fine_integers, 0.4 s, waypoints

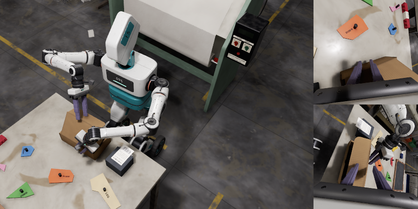R 468 -33 217, 45 36 -82, 87 3 50, 55. L 590 23 72, 10 -47 -88, -6 -88 47, 30. Base. Camera 1090 759 1513, -56 -29 -78, -51 86 5
46785,-3322,21682,19056,21747,9059,5506,59008,2323,7247,26489,-445,1582,3049,0,0,0

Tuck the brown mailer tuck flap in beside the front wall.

45848,-3005,18238,19359,21279,9108,5532,58602,1452,6425,26454,-430,1642,3049,-2,0,0
